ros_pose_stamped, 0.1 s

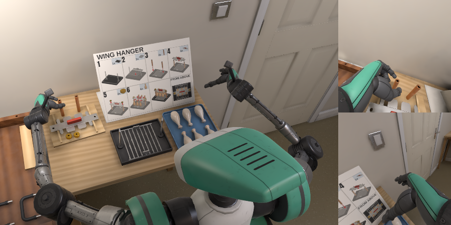R 595 -273 208, 65 40 -65, 51 -86 -1, 96, tips 15 -12 123, 21 106 124, 4 106 125, -13 107 122, -28 104 102. L 749 350 100, 38 -66 -64, -87 -50 0, 17, tips 15 -24 124, 15 -69 125, 6 -44 75, -10 -40 66, -21 -39 60. Base. Camera -262 342 1166, 59 -29 -76, -36 -93 8
right_pose: {position: {x: 0.5948, y: -0.2727, z: 0.2082}, orientation: {x: -0.875, y: -0.241, z: -0.404, w: 0.115}}
right_gripper: {position: 0.0960}
right_thumb: {thumb_x: 0.0150, thumb_y: -0.0120, thumb_z: 0.1231}
right_index: {index_x: 0.0211, index_y: 0.1057, index_z: 0.1242}
right_middle: {middle_x: 0.0040, middle_y: 0.1063, middle_z: 0.1253}
right_ring: {ring_x: -0.0125, ring_y: 0.1067, ring_z: 0.1216}
right_little: {little_x: -0.0281, little_y: 0.1044, little_z: 0.1022}
left_pose: {position: {x: 0.7492, y: 0.3499, z: 0.0996}, orientation: {x: 0.785, y: -0.453, z: 0.365, w: 0.212}}
left_gripper: {position: 0.0171}
left_thumb: {thumb_x: 0.0151, thumb_y: -0.0240, thumb_z: 0.1243}
left_index: {index_x: 0.0154, index_y: -0.0688, index_z: 0.1253}
left_middle: {middle_x: 0.0059, middle_y: -0.0435, middle_z: 0.0746}
left_ring: {ring_x: -0.0097, ring_y: -0.0401, ring_z: 0.0662}
left_little: {little_x: -0.0213, little_y: -0.0394, little_z: 0.0599}
base: {forward: 0.0000, left: 0.0000, turn_left: 0.000}

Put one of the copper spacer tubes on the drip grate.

right_pose: {position: {x: 0.5947, y: -0.2726, z: 0.2083}, orientation: {x: -0.875, y: -0.241, z: -0.404, w: 0.115}}
right_index: {index_x: 0.0211, index_y: 0.1056, index_z: 0.1242}
right_ring: {ring_x: -0.0126, ring_y: 0.1067, ring_z: 0.1216}
left_pose: {position: {x: 0.7492, y: 0.3497, z: 0.0954}, orientation: {x: 0.785, y: -0.453, z: 0.365, w: 0.212}}
left_thumb: {thumb_x: 0.0152, thumb_y: -0.0239, thumb_z: 0.1243}
left_index: {index_x: 0.0152, index_y: -0.0691, index_z: 0.1253}
left_middle: {middle_x: 0.0063, middle_y: -0.0435, middle_z: 0.0744}
left_ring: {ring_x: -0.0106, ring_y: -0.0401, ring_z: 0.0662}
left_little: {little_x: -0.0209, little_y: -0.0397, little_z: 0.0591}
